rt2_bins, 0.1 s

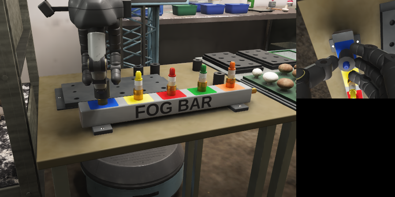R 833 -243 109, -1 0 -100, -98 18 1, 27, tips 0 -24 175, 30 16 176, 0 26 179, -30 17 176. Camera 1384 -299 293, -89 25 -39, 27 96 0

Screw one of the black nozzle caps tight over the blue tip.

0 128 128 128 128 128 110 235 128 126 129 128 128 128 128 130 129 128 128 128
